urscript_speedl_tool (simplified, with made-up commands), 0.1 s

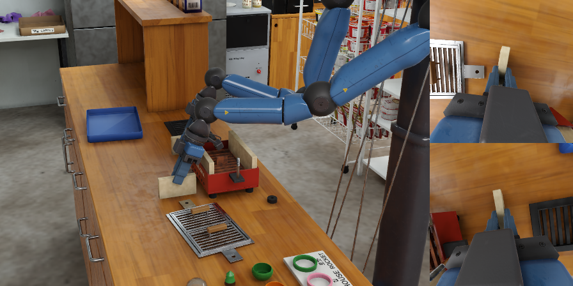R -93 780 1831, -43 89 -14, -30 0 95, 15. L -111 780 1520, -40 91 -13, -31 0 95, 15. Base. Camera 839, 0 40 92, 100 0 0

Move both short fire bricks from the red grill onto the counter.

right: speedl(in_tool([0.000, 0.000, 0.000, 0.00, 0.00, 0.00]), a=5)
right: rq_move(255)
left: speedl(in_tool([0.000, 0.000, 0.000, 0.00, 0.00, 0.00]), a=5)
left: rq_move(255)
set_base([0.000, 0.000, 0.00])
